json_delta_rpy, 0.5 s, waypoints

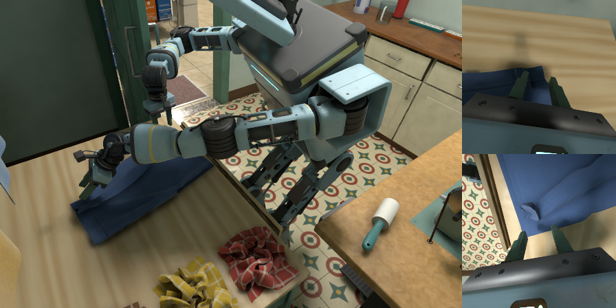R 446 -255 239, -2 7 -100, 95 32 0, 49. L 763 -34 230, 67 -5 -74, -8 -100 0, 42. Base. Camera 634 714 974, -34 -66 -68, -91 42 4

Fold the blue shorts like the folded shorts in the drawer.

{"right": {"position": {"x": -53.9, "y": 12.3, "z": 27.3}, "rotation": {"roll": -3.6, "pitch": -1.2, "yaw": -4.0}}, "left": {"position": {"x": -156.6, "y": 0.1, "z": 27.2}, "rotation": {"roll": 0.2, "pitch": 3.9, "yaw": -29.4}, "grip": 1.00}, "base": {"forward": -0.1, "left": -0.1, "turn_left": 0.0}}
